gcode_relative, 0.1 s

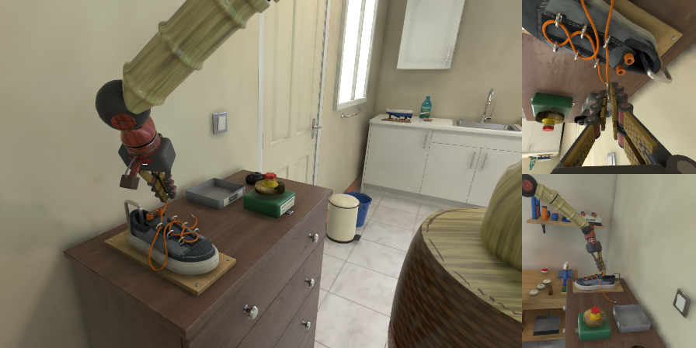R 702 -198 163, 12 -58 -81, 99 11 7, 5. Base. Camera 354 389 440, 18 -92 -33, -98 -20 1

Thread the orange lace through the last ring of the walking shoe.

G91 G1 X1.5 Y-5.0 Z15.9 A-0.9 B1.0 C1.1 S0.4
